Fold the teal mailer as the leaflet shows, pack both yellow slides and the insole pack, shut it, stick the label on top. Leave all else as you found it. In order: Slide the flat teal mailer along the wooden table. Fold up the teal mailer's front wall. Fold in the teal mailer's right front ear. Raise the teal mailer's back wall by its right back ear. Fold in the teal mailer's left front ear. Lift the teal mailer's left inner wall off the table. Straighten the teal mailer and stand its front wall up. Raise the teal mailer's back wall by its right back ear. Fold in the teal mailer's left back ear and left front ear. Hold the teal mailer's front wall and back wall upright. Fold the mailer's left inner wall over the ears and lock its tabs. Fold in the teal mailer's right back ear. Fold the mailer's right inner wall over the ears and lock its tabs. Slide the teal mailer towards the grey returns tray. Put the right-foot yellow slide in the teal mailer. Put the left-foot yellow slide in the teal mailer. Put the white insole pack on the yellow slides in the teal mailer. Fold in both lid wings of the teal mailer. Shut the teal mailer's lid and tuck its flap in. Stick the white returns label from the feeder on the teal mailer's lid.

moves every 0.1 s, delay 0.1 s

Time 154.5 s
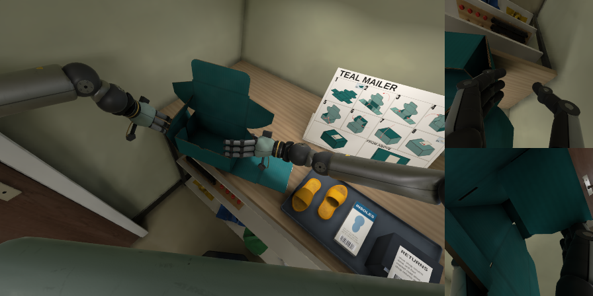C554 R511639365410517541456458421126t500417641i523582642m500581643r477582643e619584287 L437633378519589541409500541050t500534645i523468647m500467647r477465647e370547297 E506554

L534488498484503508500i500488499
L535489498484502508500t500504500i500491499
L526492497487502506500i500493500m500499500
L512496498
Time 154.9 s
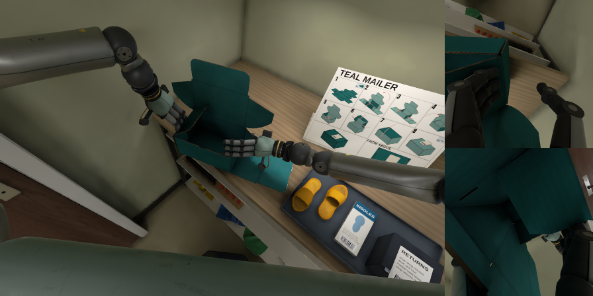C555 R511639365410517540456458421126t500417641i523582642m500581643r477582643e619584287 L451628377510598519411500545063t500541645i523457646m500460647r477460647e388540315 E506554

Li500497501
Rt500502501 Li500499501
Rt500501501
Li500501500
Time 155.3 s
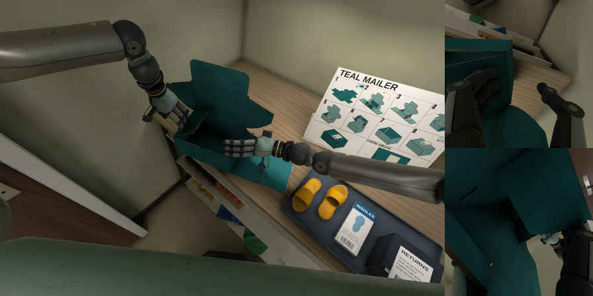C555 R511639365410517540456458421126t500418641i523582642m500581643r477582643e619584287 L452627377508598516411500546064t500542645i523455647m500460647r477460647e393539318 E506554

Li500502500
L500501499i500502500
Li500502500
Li500502500
